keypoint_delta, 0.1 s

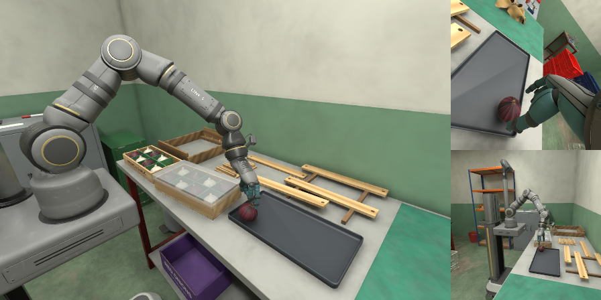R 52 359 509, -1 99 11, 39 11 -92, 45, tips 12 0 105, 12 79 105, 5 37 62. Base. Camera 1204, -2 38 92, 100 4 0

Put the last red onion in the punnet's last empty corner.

R497502507515505486492497487t500500500i500500500m500500500 B500500500
